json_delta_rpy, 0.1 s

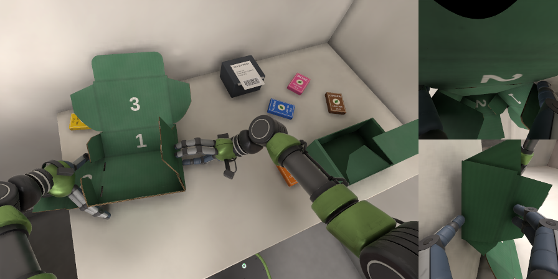R 493 47 65, 13 98 -14, -5 15 99, 85, tips 0 -51 145, 12 52 147, -12 50 146. L 497 273 11, -2 -67 -74, 100 2 -4, 126, tips 0 93 135, 12 -90 137, -12 -99 130. Base. Camera 245 84 636, 44 -19 -88, -28 -96 6

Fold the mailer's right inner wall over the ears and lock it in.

{"right": {"grip": 0.66}, "left": {"position": {"x": -0.1, "y": -0.9, "z": 0.8}, "thumb": {"thumb_x": 0.0, "thumb_y": -3.6, "thumb_z": 1.3}, "index": {"index_x": 0.0, "index_y": 12.2, "index_z": 6.5}, "middle": {"middle_x": 0.0, "middle_y": 2.4, "middle_z": 2.6}}}
